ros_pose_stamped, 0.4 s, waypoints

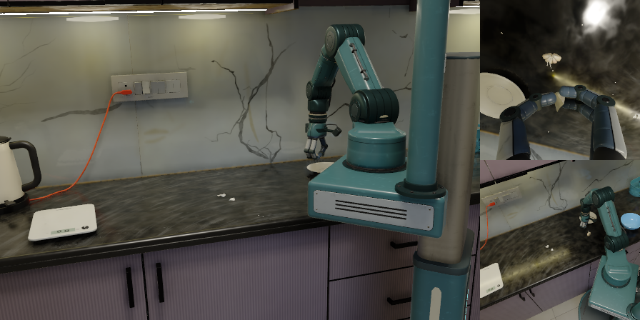R 340 -376 957, 1 2 -100, 24 97 3, 4, tips 0 -12 108, 10 6 109, -10 7 109. Camera -176 1020 1349, 48 -84 -25, -87 -49 -3
pose: {position: {x: 0.3397, y: -0.3764, z: 0.9574}, orientation: {x: 0.120, y: 0.993, z: 0.012, w: 0.004}}
gripper: {position: 0.0035}
thumb: {thumb_x: 0.0000, thumb_y: -0.0117, thumb_z: 0.1081}
index: {index_x: 0.0097, index_y: 0.0057, index_z: 0.1088}
middle: {middle_x: -0.0097, middle_y: 0.0068, middle_z: 0.1092}

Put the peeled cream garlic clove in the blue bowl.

pose: {position: {x: 0.1981, y: -0.4625, z: 0.9575}, orientation: {x: 0.202, y: 0.979, z: 0.012, w: 0.005}}
gripper: {position: 0.0000}
thumb: {thumb_x: 0.0000, thumb_y: -0.0097, thumb_z: 0.1071}
index: {index_x: 0.0097, index_y: 0.0050, index_z: 0.1080}
middle: {middle_x: -0.0097, middle_y: 0.0028, middle_z: 0.1072}
